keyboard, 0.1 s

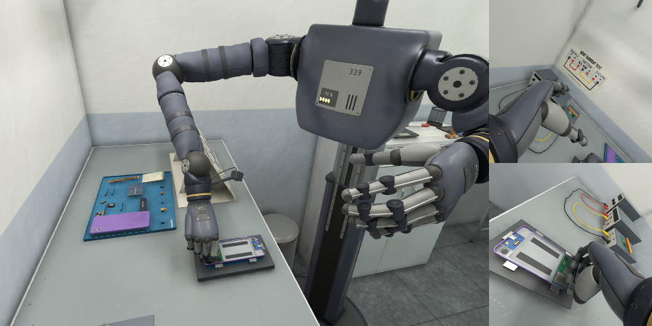R -61 528 541, 0 100 0, 26 0 -97, 4, tips 18 33 106, 19 59 109, 6 44 65, -10 41 58, -22 41 53. L 150 171 318, -88 32 35, 37 1 93, 96, tips 15 12 123, 21 -106 124, 4 -106 125, -13 -107 122, -28 -104 102. Base. Camera 555, 2 45 89, 100 -5 0

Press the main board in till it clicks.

R> thumb 0 -3 1 index 0 4 1 ring 0 -1 0
